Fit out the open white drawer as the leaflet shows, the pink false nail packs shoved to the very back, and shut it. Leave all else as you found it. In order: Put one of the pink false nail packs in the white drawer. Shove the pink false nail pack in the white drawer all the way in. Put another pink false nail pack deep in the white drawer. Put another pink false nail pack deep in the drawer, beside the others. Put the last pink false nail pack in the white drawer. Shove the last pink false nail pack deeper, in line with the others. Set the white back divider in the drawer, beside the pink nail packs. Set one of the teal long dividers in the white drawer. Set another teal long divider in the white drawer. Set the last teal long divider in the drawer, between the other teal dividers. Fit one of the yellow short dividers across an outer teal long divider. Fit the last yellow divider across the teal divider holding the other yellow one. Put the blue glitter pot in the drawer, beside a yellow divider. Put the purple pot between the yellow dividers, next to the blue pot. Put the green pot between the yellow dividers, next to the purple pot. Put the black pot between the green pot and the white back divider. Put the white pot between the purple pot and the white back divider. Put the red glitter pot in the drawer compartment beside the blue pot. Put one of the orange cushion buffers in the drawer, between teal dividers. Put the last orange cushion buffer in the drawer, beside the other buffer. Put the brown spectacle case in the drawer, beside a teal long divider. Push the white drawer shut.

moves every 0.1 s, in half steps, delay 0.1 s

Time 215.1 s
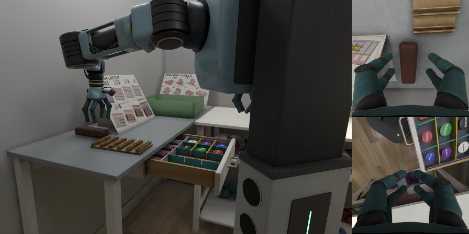C512 R571538485500600500422500563013t518485631i519515631m481515631r481485631e646493472 L412550486500600500462500407069t519543631i519457631m481458631r481543631e428485411

hold
hold
hold
L502512500
L502526502
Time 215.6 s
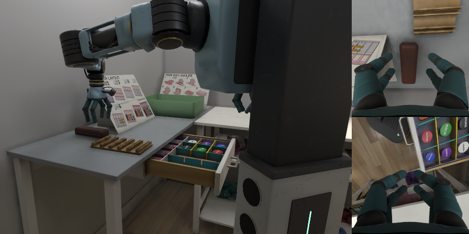C512 R571538485500600500422500563013t518485631i519515631m481515631r481485631e646493472 L412550486500600500462500407069t519543631i519457631m481458631r481543631e428484412

L503544504
L501552504500502500500i500501500
L501552504t500495500i500508500m500506500r500493500
L500548502t500489499i500517499m500515499r500484499
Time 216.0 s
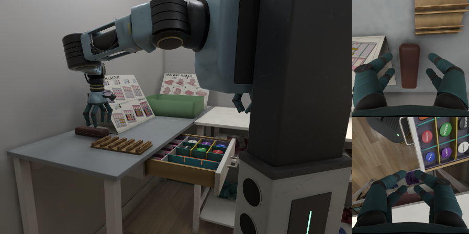C512 R571538485500600500422500563013t518485631i519515631m481515631r481485631e646493472 L412556487500600500462500407069t519543631i519457631m481458631r481543631e430487413

L502538500t500483498i500525496m500525496r500475496
L502532498t500497500i500504500m500504500r500496500
L501522496t500496500i500507500m500506499r500493499
L501518496i500506500
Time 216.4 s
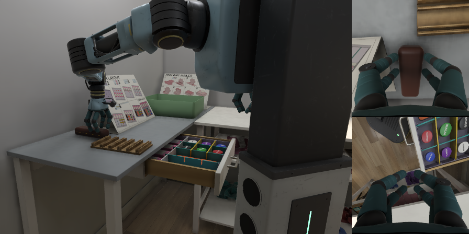C512 R572537485500600500422500563013t518485631i519515631m481515631r481485631e646492472 L412562488500600500462500408049t519534630i519469630m481468631r481533631e431489415

L500502498i500508499
L505478495t500494500i500511499m500509499r500491499
L534466483500500498500t500493499i500512498m500511498r500489498
L570460467499500496500t500492499i500514498m500512498r500487498
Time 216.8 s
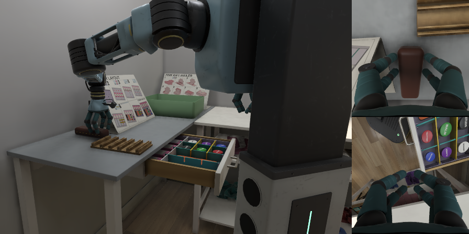C512 R571538485500600500422501563013t518485631i519515631m481515631r481485631e646493472 L413563487500600500462500408052t519535631i519467631m481466631r481534631e431490415

L604466451499500494500t500491499i500515498m500513498r500486498e473480444
L624472442497500492500t500490499i500517497m500515498r500485498
L634480438497498492500t500489498i500518496m500516497r500483497
L636482436496498490500t500488498i500519496m500517497r500482497
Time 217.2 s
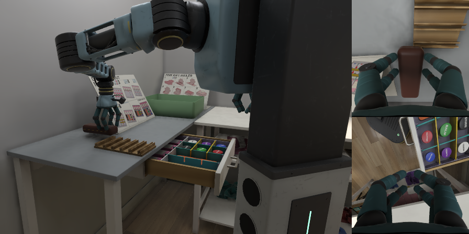C512 R571538485500600500422500563013t518485631i519515631m481515631r481485631e646493472 L427557481502600500462501408051t519534631i519467631m481467631r481534631e427487406

L636484436496500490500t500487498i500521495m500519496r500481496
L636482436494500491500t500487498i500522495m500520496r500479496
L636482436494500491500t500486497i500523494m500522495r500478495
L636482436494500491500t500485497i500525493m500523494r500477494
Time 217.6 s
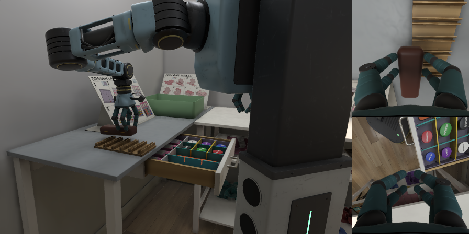C512 R571538485500600500422501563013t518485631i519515631m481515631r481485631e646493473 L446555472506600498462501407051t519534631i519467631m481467631r481534631e425486399

L636484436496500490500
L638484438496500490500
L638484438496500490500e507514521
L636484436497500492500i500524494r500477495e511516533
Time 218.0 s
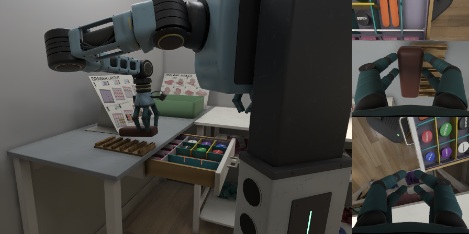C512 R571538485500600500422500563013t518485631i519515631m481515631r481485631e646493473 L472552460511599496462500407050t519534631i519467631m481467631r481533631e425487398

L636482436497498492500e514520540
L636482436496498490500e524528551
L636482436496500490500e530532560
L632486437496500490500
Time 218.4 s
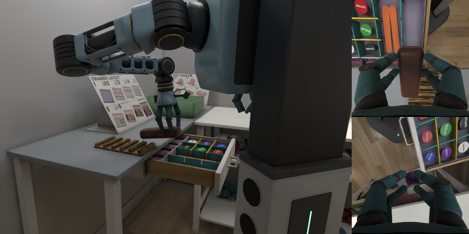C512 R571538485500600500422500563013t518485631i519515631m481515631r481485631e646493473 L495549450515599495463501407050t519534631i519467631m481467631r481533631e427490405

L617502445497500492500
L596522454
L562554470497500496500
L532578483
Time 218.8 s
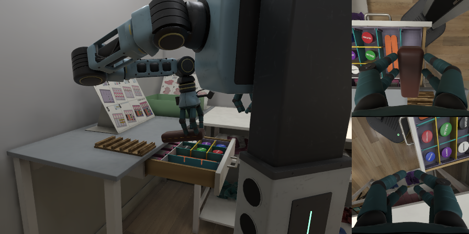C512 R572538485500600500422500563013t518485631i519515631m481515631r481485631e646493473 L515549441519598493463500407050t519534631i519467631m481467631r481533631e434497415

L511580492
L501564496
L499538496
L500518498
